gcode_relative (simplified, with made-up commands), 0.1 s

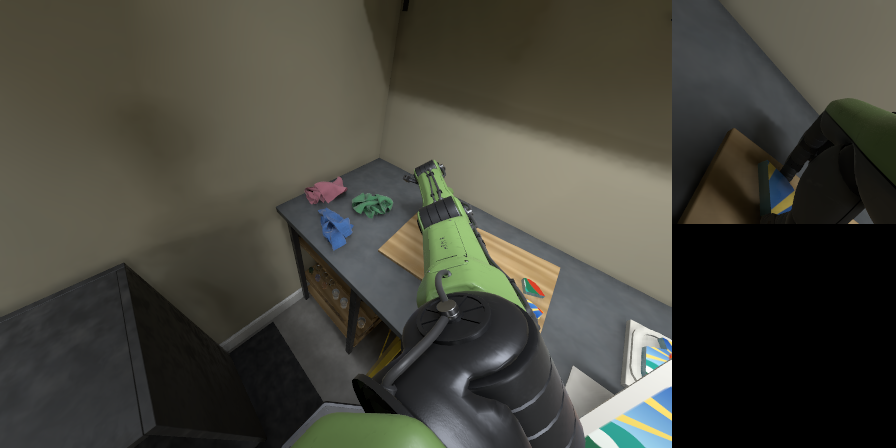R 360 -776 29, -25 1 -97, -1 -100 -1, 18, tips 15 23 124, 15 69 126, 7 44 74, -10 40 66. Base. Head -40 45. Camera 112 -56 612, 54 -45 -71, -64 -77 0

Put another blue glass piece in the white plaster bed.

G91 G1 X0.4 Y-0.2 Z1.2 A0.0 B-0.1 C0.1 S2.5
M100 (thumb) 0.0 2.7 -0.7
M100 (index) 0.0 -1.8 -0.3
